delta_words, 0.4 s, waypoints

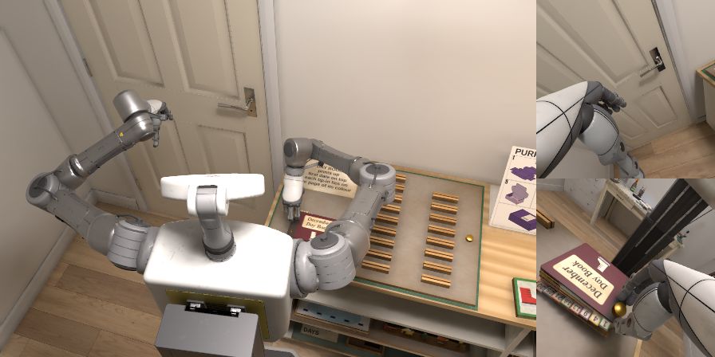R 9 1427 997, -1 100 0, -22 0 -97, 30, tips 15 27 134, 26 74 136, 7 73 135, -11 44 71. L -413 1126 1128, 0 100 0, -15 0 -99, 104, tips 9 10 133, 25 -112 135, 7 -113 135, -11 -113 131. Base. Camera 1523, -5 78 63, 100 6 0

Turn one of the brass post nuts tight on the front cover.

R near 2 ccw 53 tipright 1t500500500i500501500m500500500r500500499 L right 0 B500500500
